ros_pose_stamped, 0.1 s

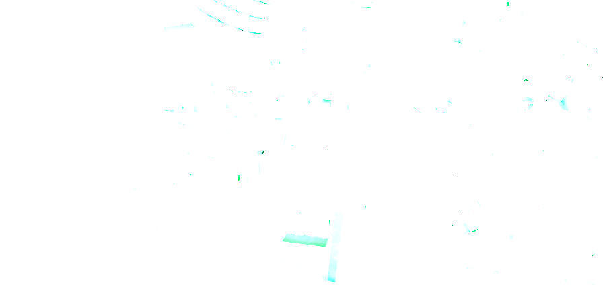R 431 -89 179, 0 0 -100, 0 -100 0, 128. L 353 279 147, 1 0 -100, 87 -49 1, 25. Base. Camera -231 837 403, 73 -58 -36, -62 -79 1
right_pose: {position: {x: 0.4311, y: -0.0892, z: 0.1793}, orientation: {x: -1.000, y: 0.000, z: 0.001, w: 0.000}}
right_gripper: {position: 0.1280}
left_pose: {position: {x: 0.3531, y: 0.2794, z: 0.1468}, orientation: {x: 0.862, y: 0.506, z: 0.004, w: 0.002}}
left_gripper: {position: 0.0246}
base: {forward: 0.0000, left: 0.0000, turn_left: 0.000}

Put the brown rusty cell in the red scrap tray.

right_pose: {position: {x: 0.4315, y: -0.0894, z: 0.1790}, orientation: {x: -1.000, y: 0.000, z: 0.001, w: 0.000}}
left_pose: {position: {x: 0.3482, y: 0.2774, z: 0.1210}, orientation: {x: 0.858, y: 0.514, z: -0.001, w: 0.000}}
base: {forward: -0.0001, left: 0.0000, turn_left: 0.000}
